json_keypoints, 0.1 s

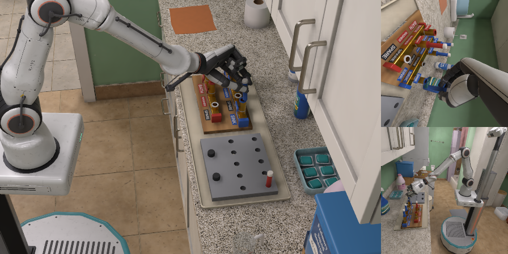R 714 250 184, 80 -16 -58, 19 98 -1, 7, tips 21 51 176, 33 81 178, 9 77 177, -14 61 79, -31 60 72. Camera 586 -1113 1352, -2 71 -71, 100 3 0
{"arm": {"points": [618.3, 268.8, 253.4, 711.6, 236.5, 183.9, 716.7, 263.1, 183.6], "thumb": [20.6, 50.6, 175.7], "index": [33.4, 80.8, 178.1], "middle": [9.0, 77.2, 177.2], "ring": [-14.1, 61.3, 79.4], "little": [-31.4, 59.9, 72.1]}}

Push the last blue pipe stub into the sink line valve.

{"arm": {"points": [614.7, 280.2, 245.2, 709.0, 252.3, 175.6, 712.5, 272.0, 175.4], "thumb": [23.6, 67.6, 170.7], "index": [31.4, 69.8, 174.2], "middle": [8.2, 70.2, 173.6], "ring": [-14.3, 61.7, 79.2], "little": [-30.9, 59.8, 72.0]}}
